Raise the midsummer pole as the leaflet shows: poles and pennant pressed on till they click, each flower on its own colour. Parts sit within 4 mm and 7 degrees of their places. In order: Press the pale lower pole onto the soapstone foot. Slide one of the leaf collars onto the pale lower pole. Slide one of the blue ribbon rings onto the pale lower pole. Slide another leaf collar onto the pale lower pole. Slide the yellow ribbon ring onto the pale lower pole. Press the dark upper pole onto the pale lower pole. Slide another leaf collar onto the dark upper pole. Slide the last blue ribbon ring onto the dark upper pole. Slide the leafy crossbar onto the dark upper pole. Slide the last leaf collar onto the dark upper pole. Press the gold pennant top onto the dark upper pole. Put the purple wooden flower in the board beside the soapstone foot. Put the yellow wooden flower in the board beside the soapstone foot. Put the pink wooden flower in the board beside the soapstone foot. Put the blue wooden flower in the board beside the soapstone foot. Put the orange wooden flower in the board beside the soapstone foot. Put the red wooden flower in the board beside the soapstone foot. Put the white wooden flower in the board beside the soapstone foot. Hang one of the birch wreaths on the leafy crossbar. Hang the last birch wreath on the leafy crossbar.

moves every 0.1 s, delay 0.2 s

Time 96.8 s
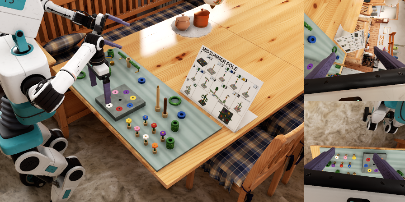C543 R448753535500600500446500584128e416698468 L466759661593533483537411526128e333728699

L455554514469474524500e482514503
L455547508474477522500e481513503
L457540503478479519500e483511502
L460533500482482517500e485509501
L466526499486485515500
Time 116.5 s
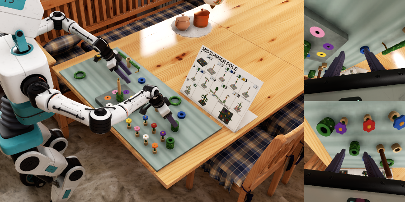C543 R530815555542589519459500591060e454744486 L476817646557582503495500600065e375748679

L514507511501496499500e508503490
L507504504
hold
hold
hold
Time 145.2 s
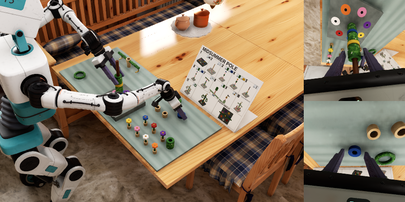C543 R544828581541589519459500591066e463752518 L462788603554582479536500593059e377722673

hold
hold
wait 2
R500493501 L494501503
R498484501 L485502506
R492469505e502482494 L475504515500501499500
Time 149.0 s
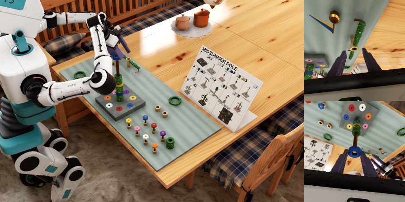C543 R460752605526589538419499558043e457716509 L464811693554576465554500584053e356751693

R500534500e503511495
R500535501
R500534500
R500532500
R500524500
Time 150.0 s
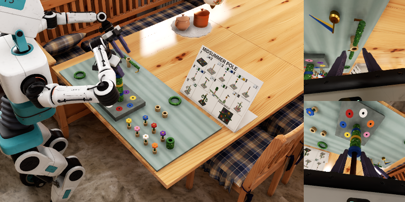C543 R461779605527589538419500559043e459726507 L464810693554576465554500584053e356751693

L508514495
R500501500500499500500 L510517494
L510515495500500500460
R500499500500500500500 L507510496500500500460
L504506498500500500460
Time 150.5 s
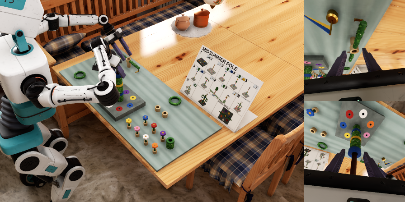C543 R461779605526589537419500558066e459726507 L467815691554576465554500584053e360754690

hold
L500501499
L500500499500500500463
hold
hold
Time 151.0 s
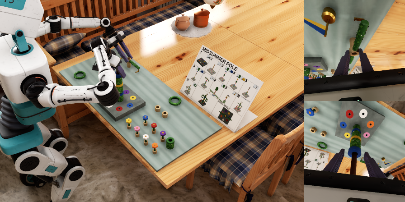C543 R461779605526589537419500558066e459726507 L469818690554576465555500584029e362756688

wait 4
R498495495500501500500 L500492500
R495490488500502500500 L500483499
R494487475500506500500 L499469492e492482507
R497487464500509501500 L499461483e490475509
R504491455499513502500e487500466 L498457475
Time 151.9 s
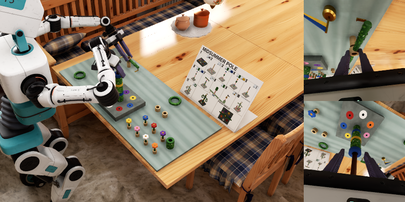C543 R459776601527589537420500560066e458725502 L469813689554576465555500584029e361752690

R511498451499517502497e486503464 L498458468
R518504451499519502500e485507464 L498457464
R524510452499519502500 L497462463500499501500
R529513455498519502500 L497463461
R531515459498519502497 L497464459499500500500
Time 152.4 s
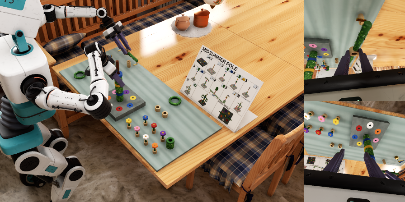C543 R463774579533590529438498578066e452727486 L468793675554576465554499584029e357739693

R534517462499519502500 L496465458
R535519464499518501500 L496466457
R536521466499518501500 L496467457500500500500
R538522469499519501500 L496468456
R538523471499519501500 L496470455
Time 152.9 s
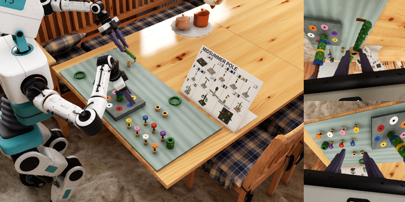C543 R481782557537592515469497595060e445735474 L467773653555576466553500585029e356727691

R539524473499519501500e502502502 L496472455499500500500
R539525475499519501500e505499506 L495473454499499500500
R539525477499518501500 L495473453
R539526477499518501500 L495476452500500500500e511476478
R538527479500518501500 L495480453e510477477
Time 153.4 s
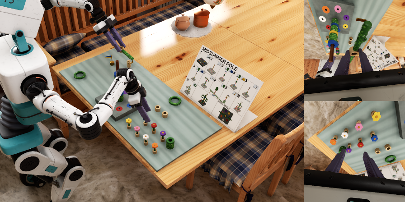C543 R502795542537593500504498600060e445738474 L464757628555576466552500585029e360715684

R535528481500515501500 L496488460
R530527484500511500500 L496495469
R521521488500506500500 L498502482
R511513493500503499500 L499506492
R504506498 L499505497
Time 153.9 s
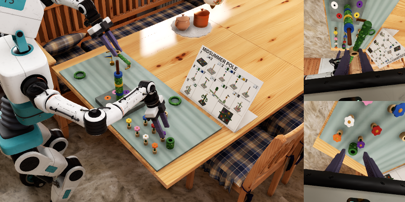C543 R522812529532594488534500594060e451741482 L462748604555576466552500585029e366705673

hold
hold
hold
L500507501500499500500
L500517501500498500500
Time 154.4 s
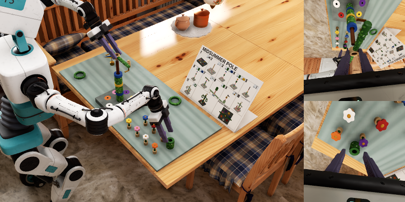C543 R524814528532594488536500593060e451741482 L462750603555576466552500585029e366705673

L500527501
L500535500500499500500e503507503
L500539500e504507502
L500538500
L500529500
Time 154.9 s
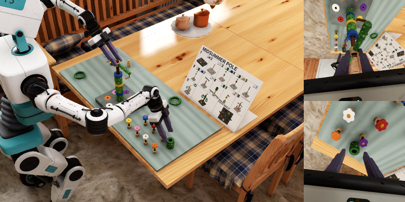C543 R524814528532594488536500593060e451741482 L462763603556576467550500586029e367708675

L500519500
L499509500
hold
hold
hold
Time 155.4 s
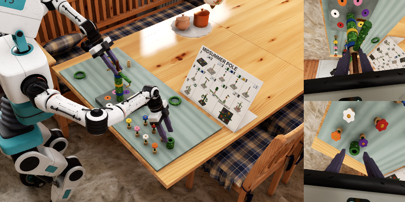C543 R524814528532594488536500593060e451741482 L462774603556576467550500586029e369712676

R503509499 L500501500500500500525
R506519497
R508524497
R507522497500500500471
R505516497
R503509499
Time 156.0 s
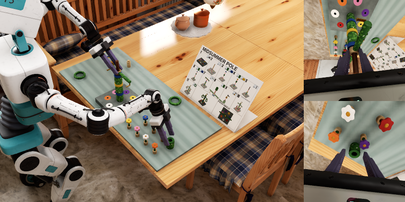C543 R526821527532594488536500593060e452743484 L462774603557576467550500586029e369712676

hold
hold
hold
hold
hold
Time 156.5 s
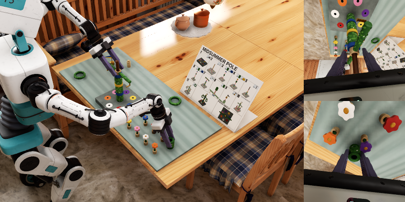C543 R528825527532594488536500593036e453744485 L462774603556576467550500586054e369712676

R500491500 L496493503
R499480501 L490487508
R497465504500499500500e498487498 L479481516
R496454508500497500500 L468480524500500500503
R492448514500494501500 L461483529e458494525
R488449520499490501500 L457488530500500501506e454498525
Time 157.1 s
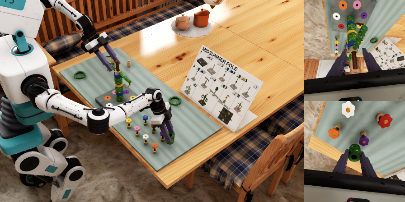C543 R527811529533594489534499594036e452740483 L453767610557576467550500587054e359710682

R484453526500486500500 L455494529e452505524
R481457530500485500500 L455499529e451511523
R477460532500485500500 L458504527e453514519
R475463535500484501500 L462509524
R473466537500484501500 L473510517
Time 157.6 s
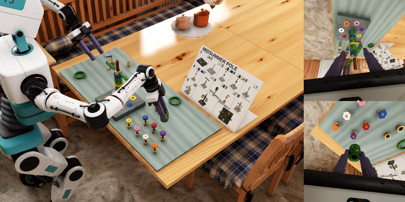C543 R519788541534594496513500599036e451734483 L432764624557575467550500587060e338711693

R472467538500484501500 L485508511
R470470538500484500500 L494505505
R469472538500484500500e504484515 L498502502
R468473538500484500500e504483517
R466474539500484501500e504484520
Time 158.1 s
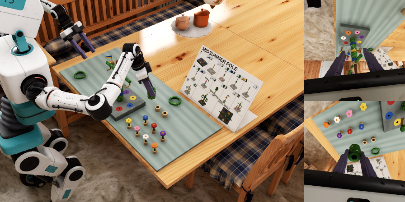C543 R503770561534594506482500598036e453728489 L422767631556576467550500587060e323718698

R466476539500484501500e504485522
R465477539500485501500e503483523
R464478539501484500500
R463479539501484500500
R463480539500487501500
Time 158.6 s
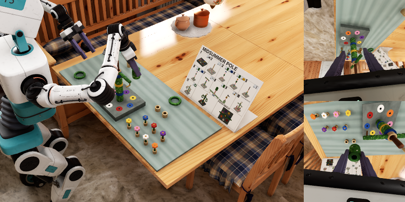C543 R482755584530594517451500587036e455717503 L422767631556576468550500587060e323718698

R463481538500489501500
R467486533500493500500
R472491526501497500500e496486523
R482497517
R491502508
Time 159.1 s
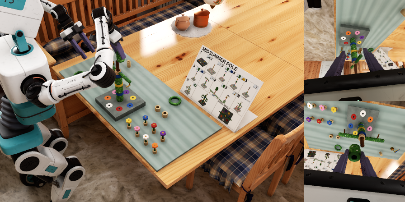C543 R463746603526594521437500578036e455709518 L422767631556576468550500587060e323718698

R497503503
hold
hold
hold
R501506500
R501513500
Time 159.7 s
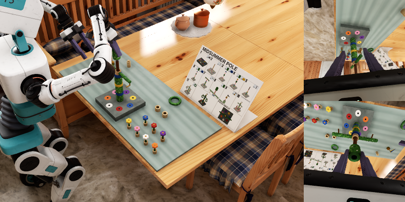C543 R461747605526594522437499578036e455708520 L422767631556576468550500587060e323718698

R501522500
R500529500
R500532500
R500530500
R500522500
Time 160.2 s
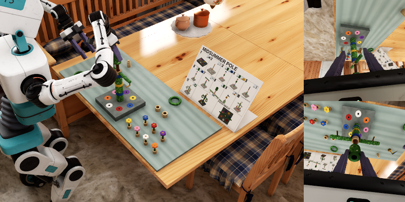C543 R461758605526594522437500578036e457714519 L422767631556576467550500587060e323718698

R500514500e501503498
R500507500
hold
hold
R500500500500500500523
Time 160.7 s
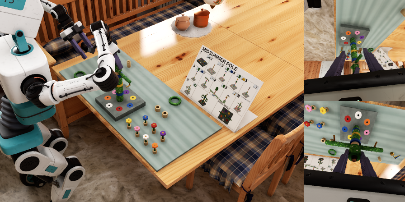C543 R461766605526594522437500578036e458716518 L422767631556576468550500587060e323718698

hold
hold
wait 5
R499500501 B500500499
R499500502500499500500 L499500501 B500500496
R499500503 L498500502500499500500 B500500493
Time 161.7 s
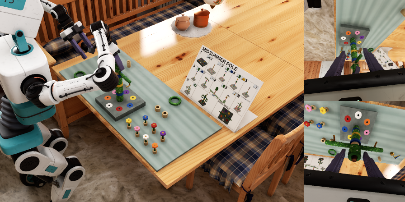C543 R461766605526594522437500578059e458717518 L422767631556576468550500587060e323718698

R499500505500499500500 L497500503 B500500489
R498500506500498500500 L497500504500498500500 B500500486
R498500508500498500500 L496500506500498500500 B500500483
R497500510500498500500 L495500507500498500500 B500500481
R496500513500497500500 L493500508500497500500 B500500479
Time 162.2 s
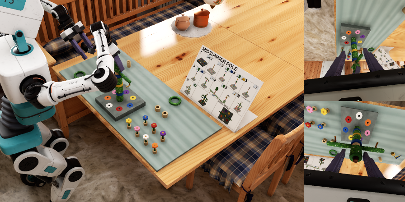C543 R461767603526594521438500578059e457716516 L423767630556576467551500586060e326718698

R496500514500496500500 L493500509500496500500 B500500478
R496500515500496500500 L492500510500496500500 B500500479
R496500515500497500500 L492501511500496500500 B500500480
R496500515500497500500 L492500511500496500500 B500500481
R496500514500496500500 L492500510500497500500 B500500483
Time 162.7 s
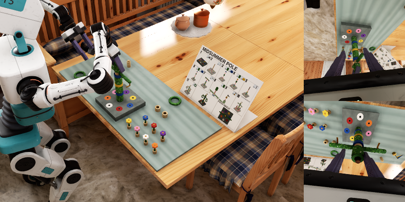C543 R462766601526594521439499579060e453716513 L424767628555576466553500585060e330721701

R496500513500496499500 L493500509500497500500 B500500486
R497500512500497499500 L493500508500497500500 B500500490
R497500510500498500500 L494500507500497501500 B500500494
R497500509500498500500 L495500506
R498500507500498500500 L497500505500499500500
